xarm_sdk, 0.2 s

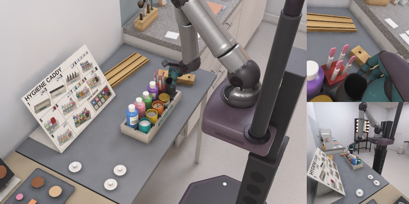R 422 -154 132, 18 13 -97, 61 -80 0, 31, tips 15 15 124, 15 77 125, 7 45 63, -10 43 56, -22 42 51. Base. Camera -170 1067 1357, 35 -61 -71, -87 -49 0
arm.set_servo_cartesian([422.4, -154.0, 132.2, 180.0, -12.9, 37.3])
arm.set_gripper_position(274)
arm.move_thumb(15.0, 14.9, 124.4)
arm.move_index(15.0, 76.9, 125.4)
arm.move_middle(6.7, 44.8, 62.6)
arm.move_ring(-10.1, 42.5, 56.0)
arm.move_little(-21.8, 41.9, 50.6)
base.move(0.0, 0.0, 0.0)

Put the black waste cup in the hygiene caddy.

arm.set_servo_cartesian([422.3, -153.8, 125.1, 180.0, -12.9, 37.3])
arm.set_gripper_position(142)
arm.move_thumb(15.8, 28.7, 123.1)
arm.move_index(16.2, 64.3, 123.4)
arm.move_middle(6.7, 45.0, 63.3)
arm.move_ring(-10.2, 42.8, 55.7)
arm.move_little(-21.4, 41.9, 50.6)
base.move(-0.1, -0.1, 0.0)
